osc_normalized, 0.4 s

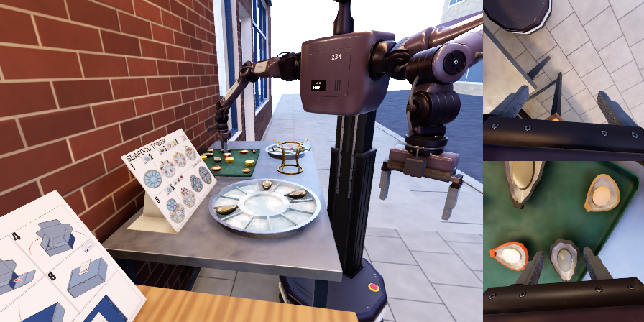R 88 -758 29, 0 0 -100, -36 -93 0, 63. L 380 388 197, 0 0 -100, 0 100 0, 110. Base. Camera 973 535 482, -59 -74 -33, -77 63 -5

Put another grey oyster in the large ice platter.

[-0.002, 0.000, 0.003, 0.001, -0.011, 0.014, 0.31, 0.000, 0.000, 0.000, 0.000, 0.000, 0.000, -1.00, 0.000, 0.000, 0.000]
